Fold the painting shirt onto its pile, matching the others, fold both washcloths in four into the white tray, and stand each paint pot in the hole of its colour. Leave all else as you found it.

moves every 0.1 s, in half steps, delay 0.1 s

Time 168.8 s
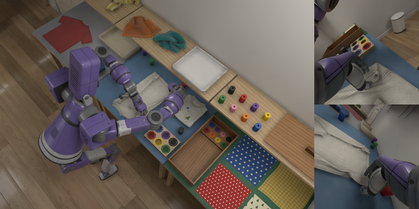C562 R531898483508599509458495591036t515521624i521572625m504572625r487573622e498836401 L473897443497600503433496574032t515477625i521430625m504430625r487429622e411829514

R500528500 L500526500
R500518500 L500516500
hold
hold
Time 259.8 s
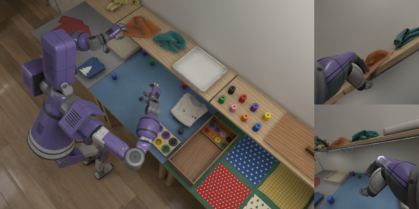C562 R489830451453566559566482573042t515518624i521575625m504576626r487576621e474801333 L451800534548574547447568448028t515474624i521432626m504431625r487433622e347806524

L503486502475500524500t500496500i500506500m500505500r500505500
L504488505478500524500t500497500i500506500m500505500r500505500
L507490505482500519500t500496500i500506500m500505500r500505500
L503492502488500513500t500496500i500506500m500505500r500505500
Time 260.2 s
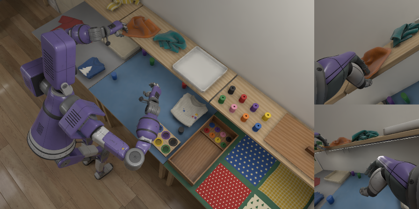C562 R489830451453566559566482573042t515518624i521575625m504576626r487576621e474801333 L451798534534588534437548439017t515469624i521438626m504437625r487439622e353799525

L500494500491500509500t500496500i500507500m500505500r500505500
Lt500496500i500507499m500505500r500505500
Lt500496500i500507499m500505500r500505500
Lt500496500i500507499m500506500r500505500
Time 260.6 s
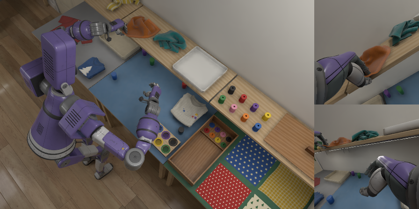C562 R489830451453566559566482573042t515518624i521575625m504576626r487576621e474801333 L451797534528592528434539436006t515465624i521445626m504443626r487445622e356796525

Lt500495500m500506500r500505500
Lt499494500i500506499m500506500r500505500
Lt499497499m500507499
Lt500491497i499506498m500504498
